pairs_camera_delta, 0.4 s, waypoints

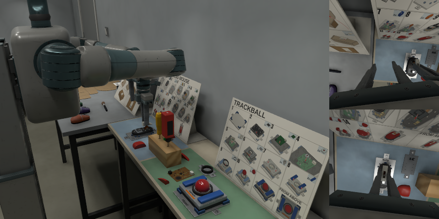R -99 65 1477, 3 93 36, 45 31 -84, 18. L -161 -52 1599, 3 93 36, 64 26 -72, 59. Base. Camera 656, -3 -93 -36

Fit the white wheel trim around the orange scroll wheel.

R: position x=+0 y=+2 z=+1 rotation rx=-0.1 ry=+0.0 rz=+0.0 grip=-8 | L: position x=+0 y=+0 z=+0 rotation rx=+0.1 ry=+0.0 rz=+0.0 | base forward=+0 left=+0 turn_left=+0.0
